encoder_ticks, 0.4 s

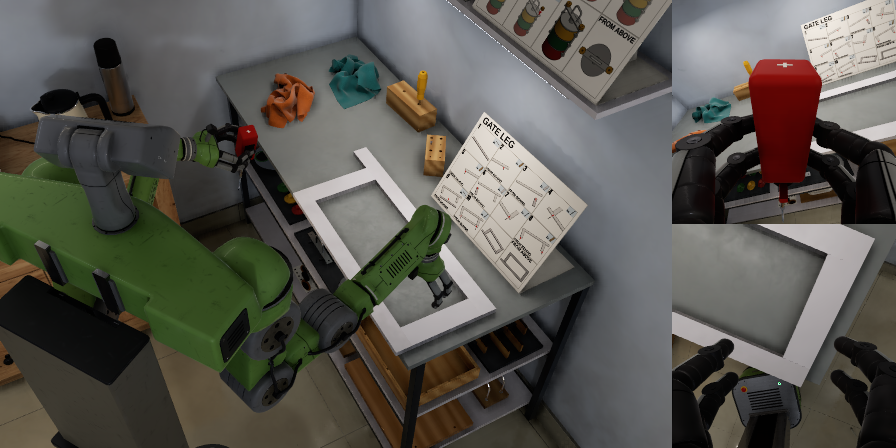R joints 17 -6 82 27 45 -118 126, 560 -314 156, 14 6 -99, -19 -98 -8, 94, tips 18 -55 147, 18 55 146, -18 55 147, -18 -55 147. L joints 24 -21 85 39 81 -77 28, 658 238 293, 79 -51 -36, -61 -72 -32, 34, tips 18 24 145, 18 -26 145, -18 -25 145, -18 25 145. Torso joints 740. Base. Camera -426 -636 1463, 60 33 -73, 48 -88 -1
2236,1984,2977,2354,2563,706,3478,94,18,-55,147,18,55,146,-18,55,147,-18,-55,147,2320,1814,3012,2495,2969,1170,2371,34,18,24,145,18,-26,145,-18,-25,145,-18,25,145,740,0,0,2048

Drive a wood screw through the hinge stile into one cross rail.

2256,2126,2924,2216,2524,673,3706,95,18,-55,147,18,55,146,-18,55,147,-18,-55,147,2247,1800,3003,2530,2958,1082,2253,19,18,-19,119,18,33,96,-17,33,97,-17,-33,100,740,0,0,2048
